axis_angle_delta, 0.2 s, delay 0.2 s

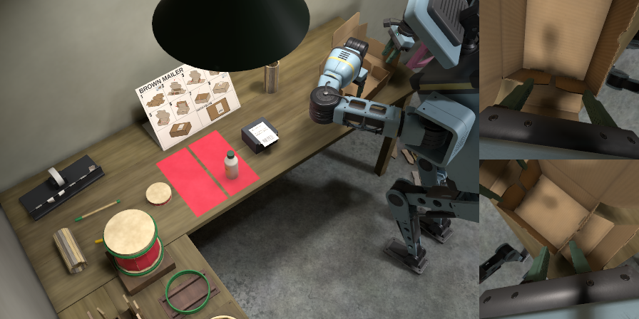R 450 -115 143, 21 30 -93, 81 -59 -1, 36. L 484 84 85, 0 -1 -100, -100 -2 0, 88. Base. Camera -199 1354 1531, 42 -41 -81, -73 -69 -3

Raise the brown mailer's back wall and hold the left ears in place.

right position: 1.7 -3.1 1.1; rotation: 0.30 -0.09 -0.95 16.9
left position: 0.0 0.0 -0.6; rotation: -0.07 -0.70 0.71 0.1; gripper: 8.8
base: 0.0 0.0 0.0
